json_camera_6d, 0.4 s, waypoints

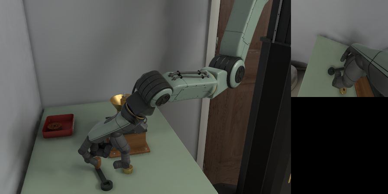R -108 191 684, -2 94 35, -98 -9 18, 26, tips 22 25 128, 22 88 130, 8 52 89, -14 48 79. Camera 504, 0 -92 -38
{"arm": {"position": [-0.108, 0.191, 0.684], "rotation": [-0.195, 0.337, -0.921, -0.980, -0.088, 0.176], "gripper": 0.026, "thumb": [0.022, 0.025, 0.128], "index": [0.022, 0.088, 0.130], "middle": [0.008, 0.052, 0.089], "ring": [-0.014, 0.048, 0.079]}}

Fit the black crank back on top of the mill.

{"arm": {"position": [-0.109, 0.214, 0.690], "rotation": [-0.125, 0.377, -0.918, -0.992, -0.049, 0.115], "gripper": 0.026, "thumb": [0.022, 0.024, 0.128], "index": [0.021, 0.089, 0.130], "middle": [0.008, 0.052, 0.090], "ring": [-0.014, 0.048, 0.079]}}
